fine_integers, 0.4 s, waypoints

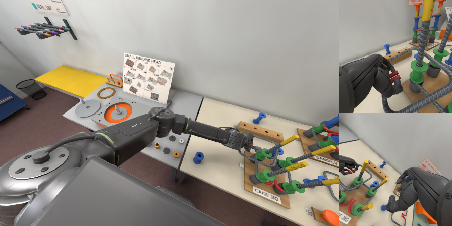R 415 -427 337, 0 3 -100, 100 1 0, 22, tips 13 15 90, 13 64 92, 5 37 62, -8 34 56, -18 33 50. L 489 -251 100, -7 -57 -82, -97 22 -7, 8, tips 14 -25 90, 15 -54 91, 5 -38 53, -8 -35 47, -18 -35 42. Base. Camera 124 27 642, 58 25 -78, 40 -92 0
41541,-42722,33694,-21961,-22113,-369,2245,1348,1524,9041,1346,6386,9161,537,3672,6226,-841,3386,5564,-1799,3283,5016,48913,-25120,10018,16282,-20900,5960,843,1426,-2486,9020,1460,-5420,9138,532,-3758,5265,-840,-3495,4690,-1825,-3540,4243,0,0,0

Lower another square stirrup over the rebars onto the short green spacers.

41434,-42682,33708,-22006,-22160,-364,2287,1384,1612,9132,1323,6394,9157,535,3673,6236,-843,3386,5567,-1820,3289,4998,48913,-25120,14018,16254,-20905,5965,0,1801,-5096,7283,2194,-2526,6844,532,-3709,5332,-873,-3428,4781,-1778,-3496,4265,-1,-30,-1
